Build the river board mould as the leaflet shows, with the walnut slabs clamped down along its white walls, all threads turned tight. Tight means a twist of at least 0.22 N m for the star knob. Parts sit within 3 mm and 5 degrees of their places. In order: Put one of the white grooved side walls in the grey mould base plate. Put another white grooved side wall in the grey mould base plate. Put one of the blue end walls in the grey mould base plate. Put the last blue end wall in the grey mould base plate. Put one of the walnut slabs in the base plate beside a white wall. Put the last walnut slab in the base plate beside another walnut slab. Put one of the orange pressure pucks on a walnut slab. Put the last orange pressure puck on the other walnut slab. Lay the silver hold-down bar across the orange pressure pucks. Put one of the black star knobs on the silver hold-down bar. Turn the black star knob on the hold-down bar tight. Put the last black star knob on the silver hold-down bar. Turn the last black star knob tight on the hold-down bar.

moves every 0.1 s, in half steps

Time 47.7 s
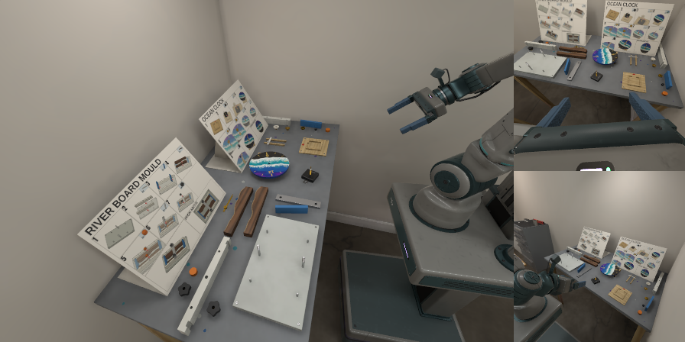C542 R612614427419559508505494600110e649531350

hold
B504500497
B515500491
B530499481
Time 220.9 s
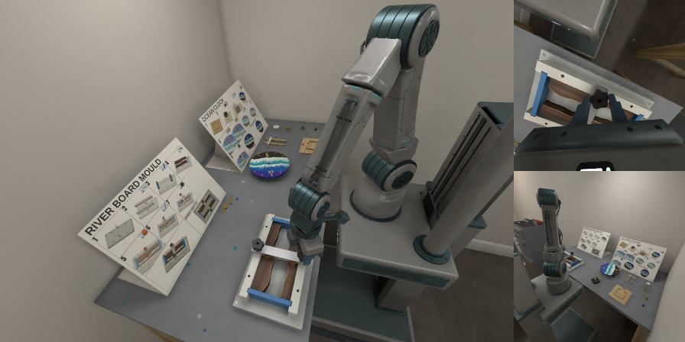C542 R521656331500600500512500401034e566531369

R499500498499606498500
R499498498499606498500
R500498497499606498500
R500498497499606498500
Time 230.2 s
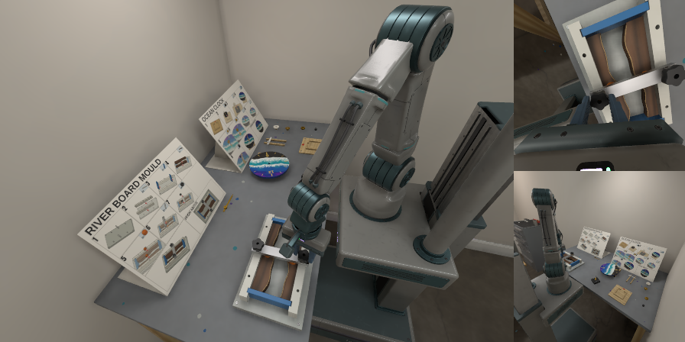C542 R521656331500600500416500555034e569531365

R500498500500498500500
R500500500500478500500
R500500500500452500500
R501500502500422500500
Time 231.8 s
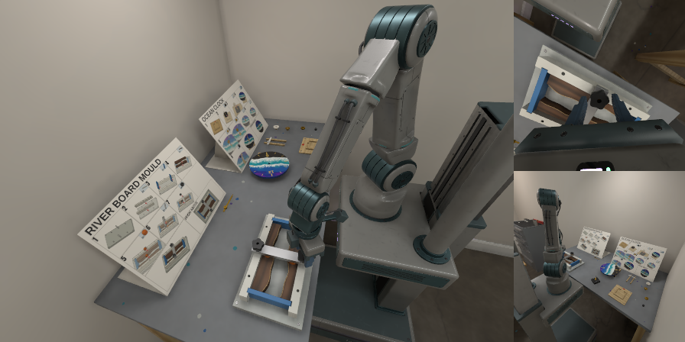C542 R521656331501600500537500407045e565531370

R500500500500384500500
R501500502500384500500
R500500500498386501500
R500500500498386501500
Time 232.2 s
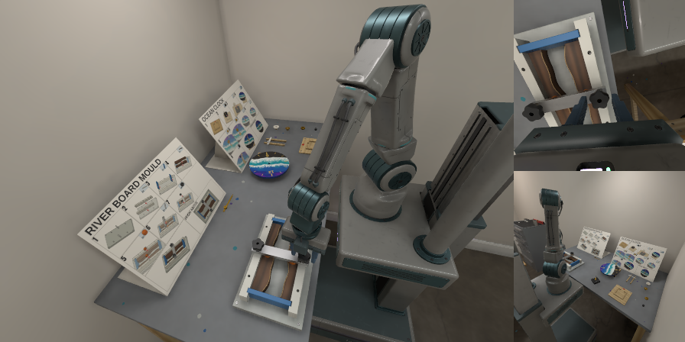C542 R521656331501600500593499464045e563532372

R500500500500386500500
R500500500501386502500
R500500500501386502500
R501500502500386500500
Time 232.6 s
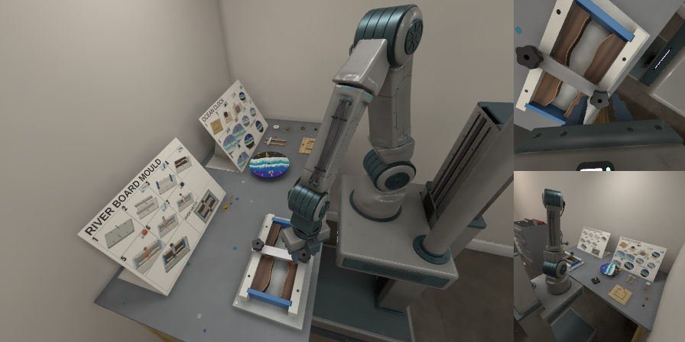C542 R521656330500600500590500543045e561532374

R498500501500386500500
R498500501500386500500
R500500500500384500500
R500500500500384500500
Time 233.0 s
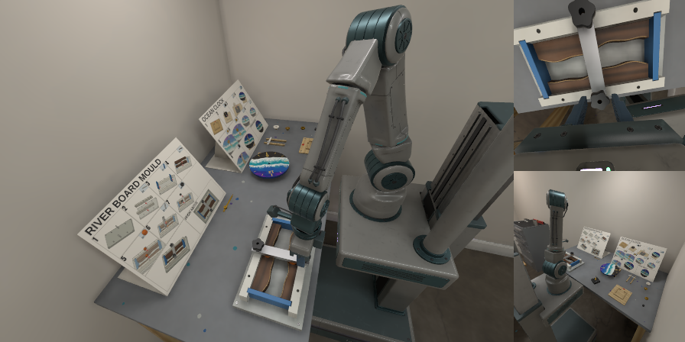C542 R521656331501600500531500595045e558533378

R500500500500390500500
R500500500500410500500
R501500502500434500500
R501500502500464500500
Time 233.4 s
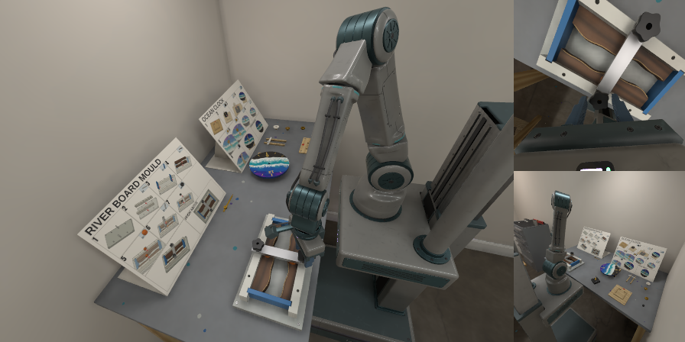C542 R521656330501600500466500594045e555534382

R500500500500486500500
hold
R500500500500500500480
hold
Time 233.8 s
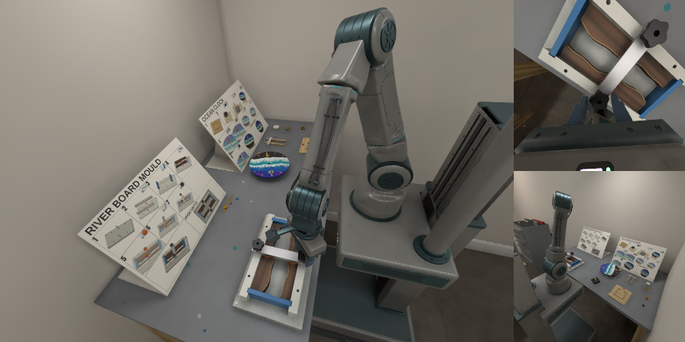C542 R521656330501600500460500592033e554534382

hold
hold
R501498502500504500500
R501498502500524500490
R501498502500548500500
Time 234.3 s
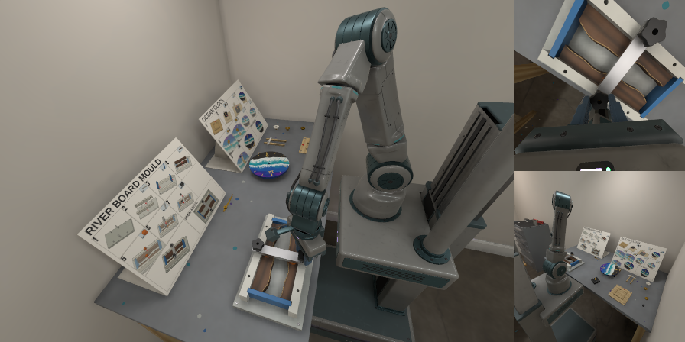C542 R521656330501600500466500594033e555534382

R501498502500578500500
R500498500500600500500
R500498500500612500500
R502498499500616500500
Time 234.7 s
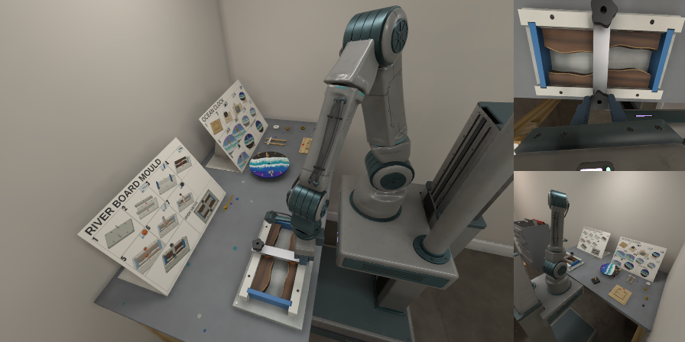C542 R521656331501600500530500596033e558533378

R502498499498616501500
R502498499498614501500
R500498497500614500500
R500498497500614500500
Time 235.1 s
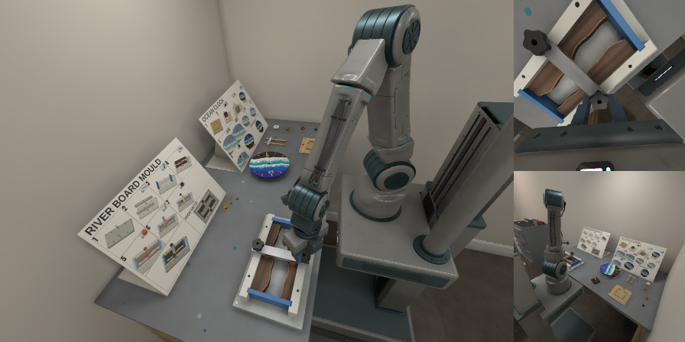C542 R521656331501600500590499544033e561532374

R500498497500614500500
R499498498498614501500
R499498498498616501500
R498498497500616500500
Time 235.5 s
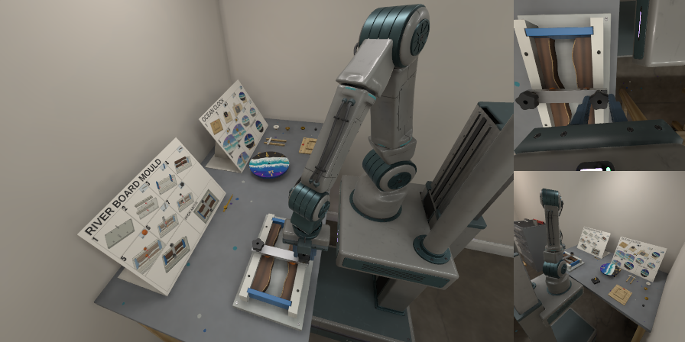C542 R522657331500600500594500465033e563532371

R498498497499614498500
R498498497498614501500
R498498497498614501500
R498496497498614501500
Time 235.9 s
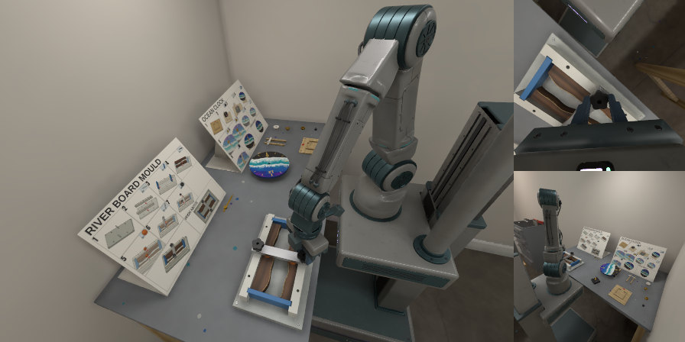C542 R522657331501600500539500408033e565531369

R498496497500614500500
R498496497500616500500
R497496500500616500500
R497496500500614500500
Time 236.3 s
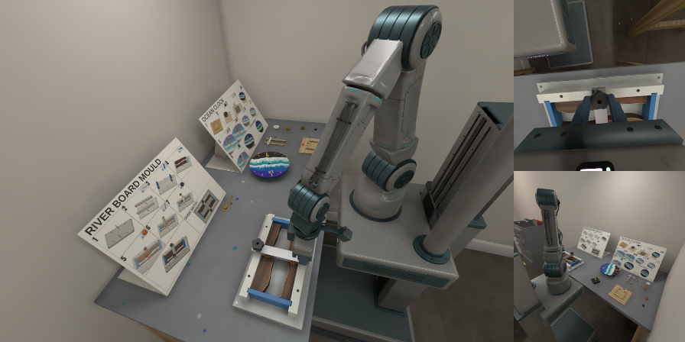C542 R522657331501600500459501409033e566531368

R497496500500614500500
R497496500500614500500
R497496500500614500500
R499496498500616500500
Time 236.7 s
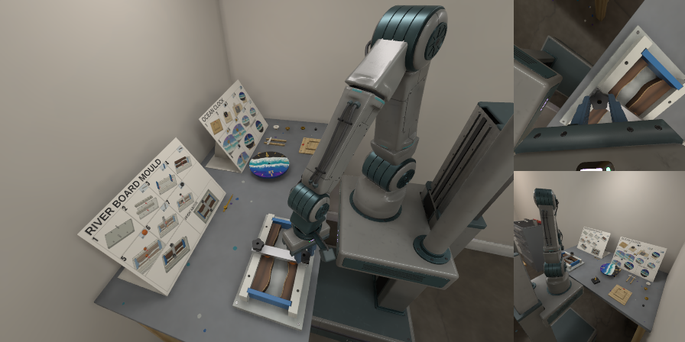C542 R522657331501600500406501466033e567531366

R500496500500616500500
R500496500500610500500
R500496500500592500500
R500496500500568500500
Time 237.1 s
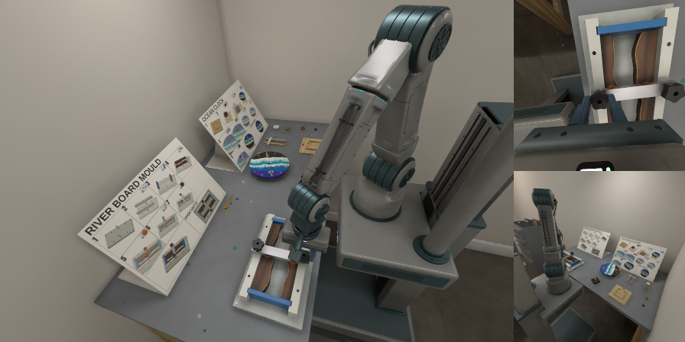C542 R521657331500600500409500540033e568531365

R500496500500538500500
hold
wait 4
R502492499
hold
